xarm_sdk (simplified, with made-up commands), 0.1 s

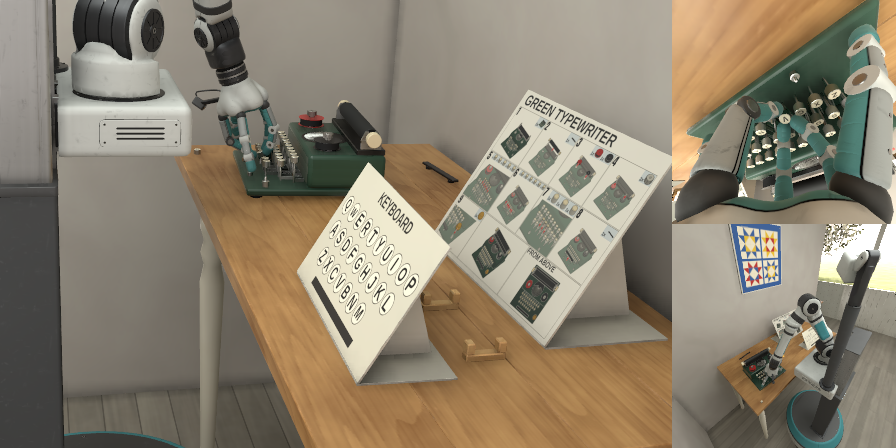R 353 285 55, 36 -3 -93, 93 -3 36, 14, tips 0 -16 146, 98 -31 141, 9 12 145, -8 11 145, -97 -32 140. Base. Camera -42 -1616 580, 27 91 -33, 96 -26 7
arm.set_servo_cartesian([352.9, 284.8, 54.6, 158.6, 0.9, 88.0])
arm.set_gripper_position(75)
arm.move_thumb(0.0, -15.6, 146.2)
arm.move_index(97.6, -31.4, 141.0)
arm.move_middle(9.3, 12.0, 145.4)
arm.move_ring(-8.4, 11.3, 144.8)
arm.move_little(-97.3, -32.1, 140.4)
base.move(0.0, 0.0, 0.0)

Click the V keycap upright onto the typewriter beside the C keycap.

arm.set_servo_cartesian([353.5, 284.3, 54.1, 158.5, 0.8, 88.3])
arm.set_gripper_position(101)
arm.move_thumb(0.0, -16.9, 146.2)
arm.move_index(97.5, -31.4, 141.1)
arm.move_middle(11.3, 14.8, 146.5)
arm.move_ring(-10.3, 14.0, 146.0)
arm.move_little(-97.0, -32.1, 140.5)
